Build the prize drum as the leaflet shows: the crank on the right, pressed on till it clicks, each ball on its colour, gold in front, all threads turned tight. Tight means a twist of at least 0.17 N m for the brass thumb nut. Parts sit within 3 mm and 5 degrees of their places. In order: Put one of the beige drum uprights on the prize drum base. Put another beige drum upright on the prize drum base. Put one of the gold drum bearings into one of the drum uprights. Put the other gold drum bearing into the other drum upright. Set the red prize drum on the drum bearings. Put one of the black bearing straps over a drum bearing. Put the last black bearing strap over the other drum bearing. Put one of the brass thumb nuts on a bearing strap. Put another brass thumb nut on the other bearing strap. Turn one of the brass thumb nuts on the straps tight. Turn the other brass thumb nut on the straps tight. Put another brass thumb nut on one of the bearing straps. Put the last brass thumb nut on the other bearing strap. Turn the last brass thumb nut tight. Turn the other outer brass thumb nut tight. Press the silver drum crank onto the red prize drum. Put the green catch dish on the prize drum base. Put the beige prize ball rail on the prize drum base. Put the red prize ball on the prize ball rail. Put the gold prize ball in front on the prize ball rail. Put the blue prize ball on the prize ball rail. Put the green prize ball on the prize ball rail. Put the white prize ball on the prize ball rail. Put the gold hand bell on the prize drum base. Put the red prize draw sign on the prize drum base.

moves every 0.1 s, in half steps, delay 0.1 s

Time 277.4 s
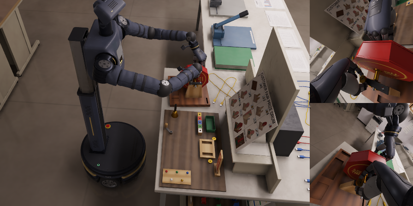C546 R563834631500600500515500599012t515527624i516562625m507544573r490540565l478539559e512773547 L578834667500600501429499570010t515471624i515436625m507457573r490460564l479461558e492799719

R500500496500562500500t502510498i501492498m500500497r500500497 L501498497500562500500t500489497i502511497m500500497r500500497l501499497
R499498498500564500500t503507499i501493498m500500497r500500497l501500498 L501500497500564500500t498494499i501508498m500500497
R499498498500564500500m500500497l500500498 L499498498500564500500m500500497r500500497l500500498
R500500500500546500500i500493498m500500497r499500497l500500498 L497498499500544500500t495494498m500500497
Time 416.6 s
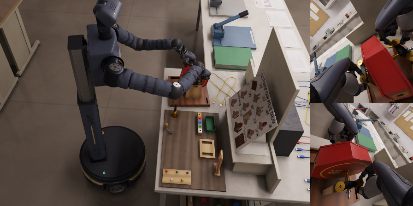C546 R579834630500600499565501576009t514529624i516562625m506544569r490540561l479540555e527773542 L563834668499600501401499489009t516471624i515438625m506456569r490460561l479460555e472811702

R498500501500586500500 L499498498498584501500m500500497r500499497l500499498
R498500501500592500500m500500497r500501497l500501498 L499498498497590499500
R498500501500594500500e500508570 L497498499497594499500t500487497m500500497l500499498
R498500501497594499500m500500497l500501498 L497498499498594501500m500500497r500499498
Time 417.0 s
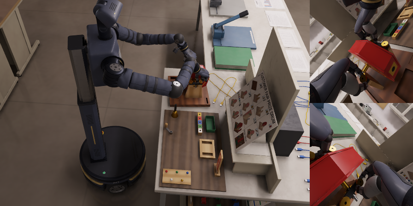C546 R579834630500600500597500523009t514529624i516562625m506544566r490540558l479540553e527775549 L563834667499600501413499550009t515471624i515438625m506456566r490459558l479459552e472805709

R497498499497596499500 L499498498498594501500
R497498499500596500500m500501498r499501499l500501499 L499498498498594501500
R497500499498580501500e483500592 L498496501497580499500m500499499r499498499
R496500500498544501500 L497496499499542498500
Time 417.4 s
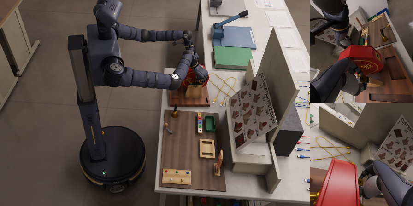C546 R579834630501600500588500453010t514529624i516562625m506544563r490541557l478541551e525777567 L562834667499600501467499595009t515471624i515438625m507456563r490458556l479458551e482797706

Rr500502499 L499498498500512500500
hold
hold
Rt502508498i501493498 L498498501t501492498i502508498
